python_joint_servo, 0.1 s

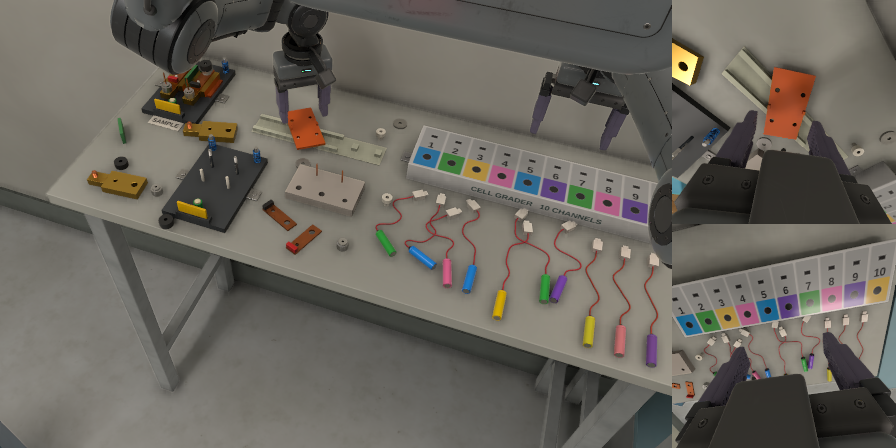R joints -9 2 -15 102 -4 -93 19, 368 -154 185, 0 0 -100, 0 -100 0, 94. L joints 4 17 -7 69 -43 -65 83, 402 301 62, 0 0 -100, 59 -80 -1, 65. Torso joints 751. Base. Camera -435 -39 819, 61 20 -77, 33 -94 2
right.servo_j([-0.154, 0.037, -0.254, 1.787, -0.070, -1.627, 0.326])
right.gripper.move(0.094)
left.servo_j([0.071, 0.294, -0.120, 1.197, -0.755, -1.129, 1.443])
left.gripper.move(0.065)
torso.move(0.751)
base.move(0.000, 0.000, 0.000)

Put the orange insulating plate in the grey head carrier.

right.servo_j([-0.155, 0.036, -0.253, 1.787, -0.070, -1.628, 0.325])
left.servo_j([0.098, 0.296, -0.126, 1.162, -0.751, -1.119, 1.424])
